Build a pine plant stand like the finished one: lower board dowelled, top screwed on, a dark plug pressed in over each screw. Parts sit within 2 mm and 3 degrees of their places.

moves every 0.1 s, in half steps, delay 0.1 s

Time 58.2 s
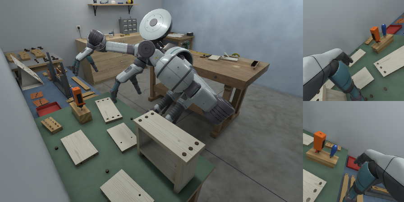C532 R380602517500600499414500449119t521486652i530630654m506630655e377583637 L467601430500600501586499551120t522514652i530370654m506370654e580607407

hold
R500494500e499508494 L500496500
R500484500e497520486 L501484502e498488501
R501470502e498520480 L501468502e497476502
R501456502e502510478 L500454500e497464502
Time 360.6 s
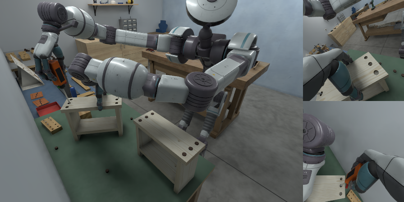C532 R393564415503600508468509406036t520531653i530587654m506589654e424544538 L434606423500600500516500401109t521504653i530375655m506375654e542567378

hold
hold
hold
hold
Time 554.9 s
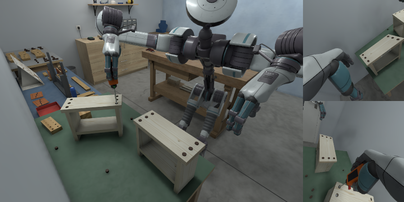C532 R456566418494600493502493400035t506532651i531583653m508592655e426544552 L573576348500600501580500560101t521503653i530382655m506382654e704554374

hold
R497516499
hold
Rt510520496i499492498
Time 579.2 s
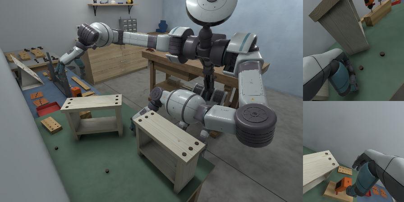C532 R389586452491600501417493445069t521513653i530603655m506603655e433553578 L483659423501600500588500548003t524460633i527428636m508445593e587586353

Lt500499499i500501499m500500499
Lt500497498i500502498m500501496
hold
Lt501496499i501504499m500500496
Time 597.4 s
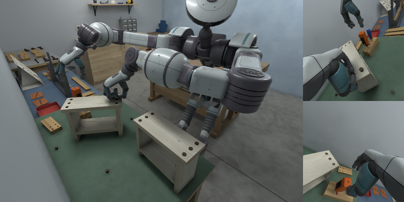C532 R389586452491600501417493445069t521513653i530603655m506603655e433553578 L453606425500600500599500516002t524459633i527429635m509445581e570554357

Lt500501500i500499500
hold
Lt500501500i500498500
Lt500502500i500498500
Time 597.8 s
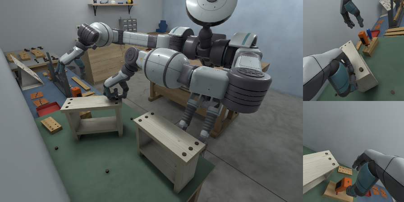C532 R389586452491600501417493445069t521513653i530603655m506603655e433553578 L453606425500600500599500516005t524460633i527427635m509445581e570554357

Lt500506501i499495500m500500501
Lt500509500i499492500m500501506
Lt500505500i499493500m500501508
Lt500501500m500500507
Lt500498500m500500506
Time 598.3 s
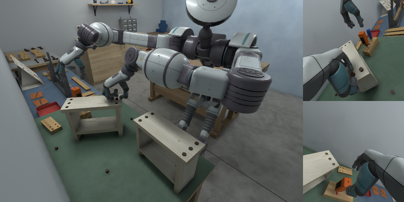C532 R389586452491600501417493445069t521513653i530603655m506603655e433553578 L453606425500600500599500516015t524468633i526419635m509446588e570554357

hold
hold
L500496500
L500490500
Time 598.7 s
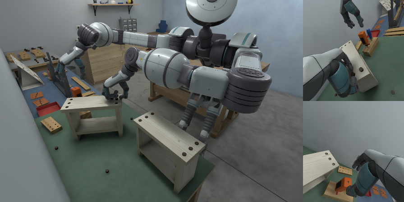C532 R389586452491600501417493445069t521513653i530603655m506603655e433553578 L453606425500600500599500516014t524466633i526418635m509446592e570554357

L500480500m500500501
L504470502
L514462508
L529456515500502500500
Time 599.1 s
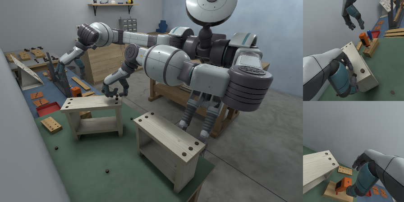C532 R389586452491600501417493445069t521513653i530603655m506603655e433553578 L455599426500600500599500516014t524466633i526418635m509446593e571551357

L552454528500504500500e525466491
L574454541500504500500e529462490
L586456550500504500500e533466488
L593458558499506498500e527470491
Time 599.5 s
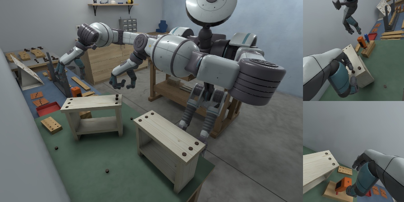C532 R389586452491600501417493445069t521513653i530603655m506603655e433553578 L467591434499600500599501514014t524466633i526418635m509446593e576544355

L593466562499506498500e522470494
L591472568501506497500e515468498
L585492573501506497500e498480505
L575512575501506497500e486490508
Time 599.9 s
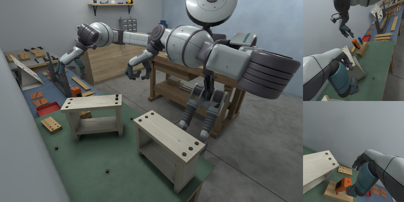C532 R389586452491600501417493445069t521513653i530603655m506603655e433553578 L486585447499600499600501510014t524466633i526418635m509446593e579539355

L547546567501506497500e468510513
L519574554e459534512
L488596532502504499500e460556511
L469604515502506499500
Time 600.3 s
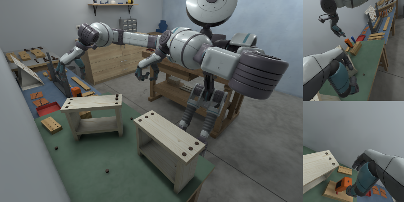C532 R389586452491600501417493445069t521513653i530603655m506603655e433553578 L491598458500600499600500506014t524466633i526418635m509446593e572544357

L455610498502506499500
L448606490500506500500e481574506
L444604483e485568506
L441602481501506502500e491566505
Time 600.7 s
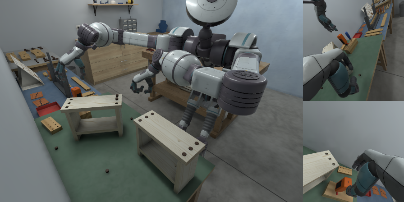C532 R389586452491600501417493445069t521513653i530603655m506603655e433553578 L481620457501600499600499502014t524466633i526418635m509446593e568559359

L441598476501506502500e494566506
L441592473e493560508
L449584476499504503500e495552507
L459578480e498548505
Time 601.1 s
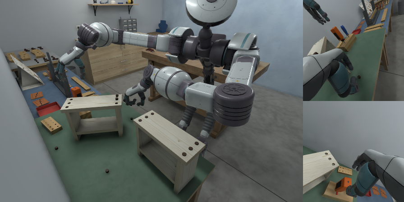C532 R389586452491600501417493445069t521513653i530603655m506603655e433553578 L470639453501600499600499499014t524466633i526418635m509446593e566571360

L473566485e502542503
L486556492e504536502
L494540497
L497526499
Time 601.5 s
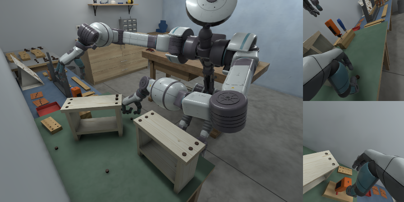C532 R389586452491600501417493445069t521513653i530603655m506603655e433553578 L466651451500600499600500498014t524466633i526418635m509446593e566578361

L499512498500502500500
hold
hold
hold
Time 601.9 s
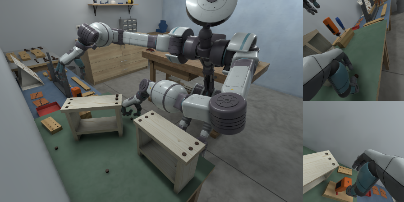C532 R389586452491600501417493445069t521513653i530603655m506603655e433553578 L466653451500600499600500497014t524466633i526418635m509446593e566579361

hold
L500504500
L500510500
L497518499
L497522499
L500524500
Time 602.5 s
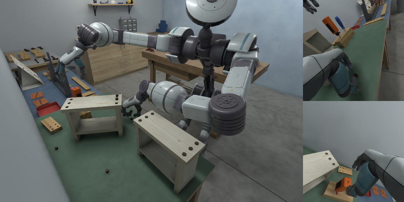C532 R389586452491600501417493445069t521513653i530603655m506603655e433553578 L466656450500600499600500497014t524466633i526418635m509446593e566581362

L500524500
L500522500
L500518500e501508502
L500510500e500502500
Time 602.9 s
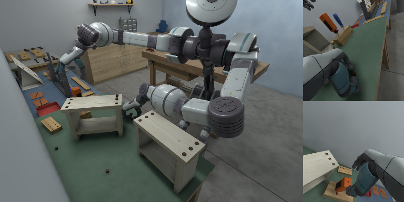C532 R389586452491600501417493445069t521513653i530603655m506603655e433553578 L466660451500600499600500497014t524466633i526418635m509446593e566584362

L500506500e500502500
Le500502500
Li499499501
L500504500
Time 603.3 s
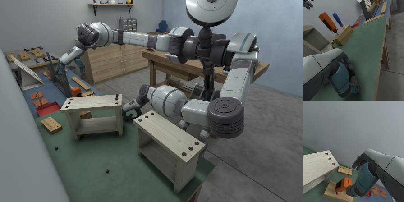C532 R389586452491600501417493445069t521513653i530603655m506603655e433553578 L466661451500600499600500497014t524466633i526419634m509446593e566584362

hold
Li499498502
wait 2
L500502500t500497500i500502501
L500500500t500495500i500504501
L500498500i500504500
L502496499500500500500i501505500
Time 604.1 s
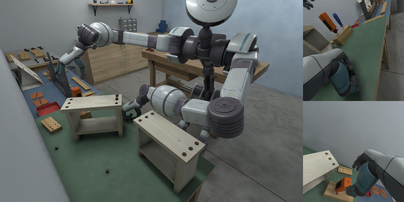C532 R389586452491600501417493445069t521513653i530603655m506603655e433553578 L466660451500600500600500497008t524462633i526422635m509446593e566584362

Li501505500
Lt500499500i501505500
Lt500497500i500505500
Lt500496500i500505500
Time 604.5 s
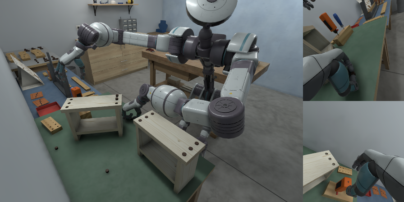C532 R389586452491600501417493445069t521513653i530603655m506603655e433553578 L466660451500600500600500497004t524460633i527428635m509446593e566584362

Lt500500499i500501499m500500499
L500500500t501498498i501502498m500500497
Lm500501496
Lt500496499i500503499m500500496
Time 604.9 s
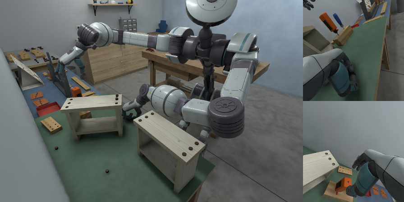C532 R389586452491600501417493445069t521513653i530603655m506603655e433553578 L466660451500600500600500497003t525460633i527428635m509446590e566584362

Lm500500496
L500496500m500500496
L500492500m500500496
L500486500
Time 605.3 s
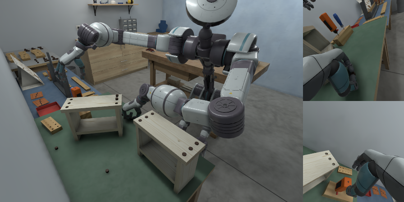C532 R389586452491600501417493445069t521513653i530603655m506603655e433553578 L466659451500600500600500497002t524459633i527428635m509446585e566584362

L500480500i501504499m500500497
L503468501500498500500e498476497
L506454503m500499498e497468495
L513436506500498500500e499460494
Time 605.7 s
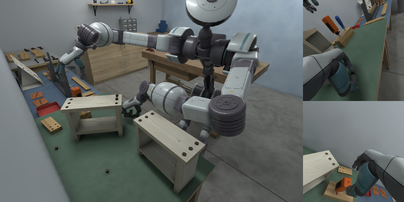C532 R389586452491600501417493445069t521513653i530603655m506603655e433553578 L467653451500600500600500498002t524460633i527429636m509446582e566579361

L517420506500496500500e499452494
L520404507500494500500e501440490
L521394504e504434491
L522388499499496498500e507430492
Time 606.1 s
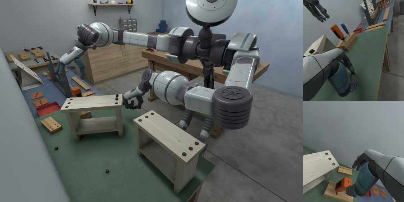C532 R389586452491600501417493445069t521513653i530603655m506603655e433553578 L471631452499600500600501501003t524460633i527429636m509445581e567568359

L520384495499494498500e512424489
L519386489502494499500e517424490
L514384480502494499500e521422493
L510386469499494498500e528430489
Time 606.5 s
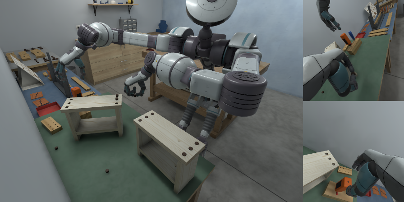C532 R389586452491600501417493445069t521513653i530603655m506603655e433553578 L474610450499600500600501505003t524460633i527429636m509445581e571553357

L506392458499494498500e532436491
L495404443500494500500e540444489
L485416428500494500500
L470440414500494500500
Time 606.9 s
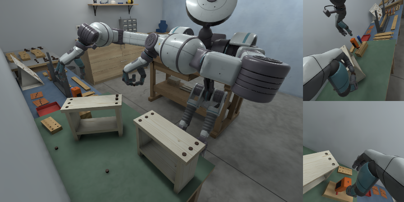C532 R389586452491600501417493445069t521513653i530603655m506603655e433553578 L474590439499600500600501510003t524460633i527429636m509445581e578542355

L458466406500494500500
L445494407500494500500e513506495
Re500502500 L439516417500494500500e501514497
L442532434500496500500e489520501
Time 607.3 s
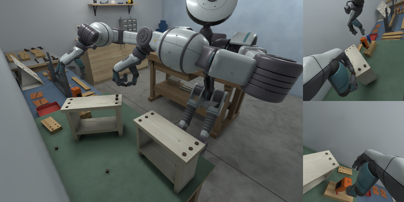C532 R389585452491600501417493445069t521513653i530603655m506603655e433552578 L463587420500600500599500514003t524460633i527429636m509445581e582542353

L453546453500496500500
L466542473
L483548487
L494544497
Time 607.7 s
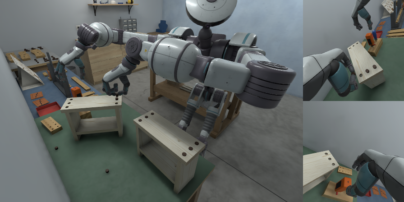C532 R389586452491600501417493445069t521513653i530603655m506603655e433553578 L456596413500600500599500515003t524460633i527429636m509445581e579548354

L498536501
L501522502
L500510500
hold
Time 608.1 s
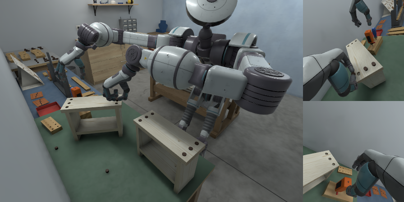C532 R389586452491600501417493445069t521513653i530603655m506603655e433553578 L456601413500600500599500515003t524460633i527429636m509445581e579552353

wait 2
L499502503
L497506506
L495510512e490500503
L492512514e489500504
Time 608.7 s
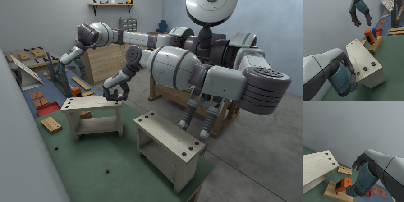C532 R389586452491600501417493445069t521513653i530603655m506603655e433553578 L456602414500600500599500516003t524460633i527429636m509445581e578552354

L494514513e490504503
L493514508e490502506
L498518504e495506503
L497510499e498506501
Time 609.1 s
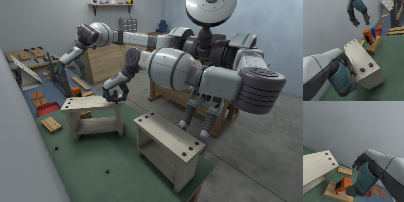C532 R389586452491600501417493445069t521513653i530603655m506603655e433553578 L454605416500600500599500516003t524460633i527429636m509445581e576552355

L500512500
L499506498
hold
hold
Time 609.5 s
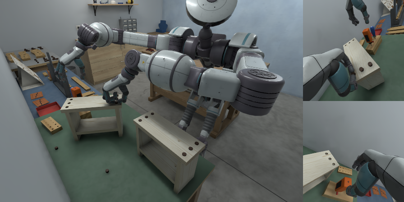C532 R389586452491600501417493445069t521513653i530603655m506603655e433553578 L454606416500600500599500515002t524459633i527429636m509445581e577554354

hold
Lt502497499i500503498m500499499
hold
hold
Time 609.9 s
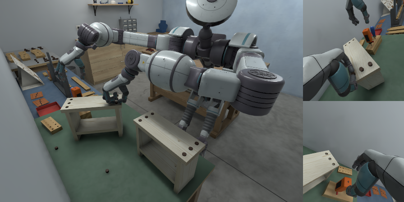C532 R389586452491600501417493445069t521513653i530603655m506603655e433553578 L454606416500600500599500515003t524460633i527429635m509445581e577554354

hold
Lt500498499i500502499
Lt499500500i500501500
Lt500501500i500499500
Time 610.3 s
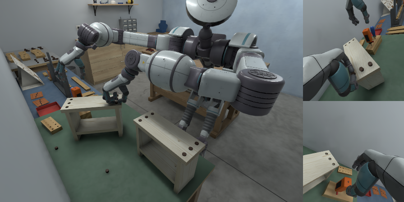C532 R389586452491600501417493445069t521513653i530603655m506603655e433553578 L454606416500600500599500515003t525460633i527429635m509444581e577554354

hold
Lt500501500i500498500
Lt500501500
Lt500505500i499495500m500500501
Lt500509502i499491500m500501506
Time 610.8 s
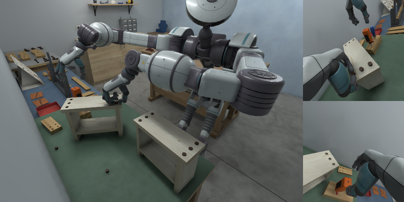C532 R389586452491600501417493445069t521513653i530603655m506603655e433553578 L454606416500600500599500515010t525464633i526424635m509444581e577554354

Lt500506500m500500507
Lt500501500m500500507
Lm500501506
Lt500498500m500501505
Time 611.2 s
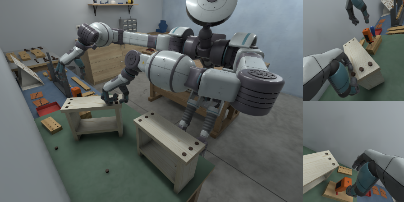C532 R389586452491600501417493445069t521513653i530603655m506603655e433553578 L454606416500600500599500515016t525467634i526418635m509445590e577554354

hold
hold
L500496500
L500490500
L500480500
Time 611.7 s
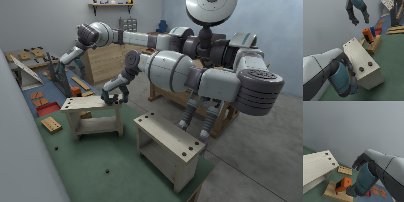C532 R389586452491600501417493445069t521513653i530603655m506603655e433553578 L454606416500600500599500515015t525466634i526418635m509446593e577553354

L504470502
L513460511
L528454521500504500500
L550452536500506500500e522464494
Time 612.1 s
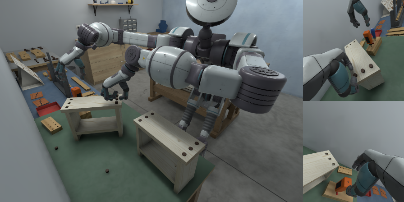C532 R389586452491600501417493445069t521513653i530603655m506603655e433553578 L456599417500600500599500515015t525466634i526418635m509446593e578550354

L571456547500508500500
L587456552500510500500
L598460550499512498500
L603464548499512498500e551474485
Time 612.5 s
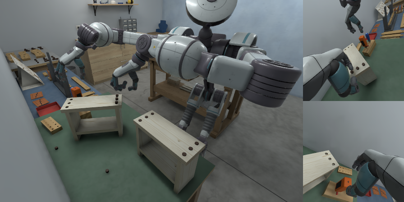C532 R389586452491600501417493445069t521513653i530603655m506603655e433553578 L471590427499600500600501509015t525466634i526418635m509446593e586544352

L605470544501512497500e557470486
L610480536501510497500
L613484528501510497500
L616508517501512497500
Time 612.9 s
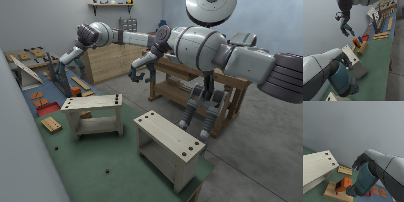C532 R389585452491600501417493445069t521513653i530603655m506603655e433552578 L492584435498600499600502501015t525466634i526418635m509446593e598540349

L612520503501512497500
L600544489501512497500e601534480
L584564478501512497500e603546483
L558584465502512496500e596564487
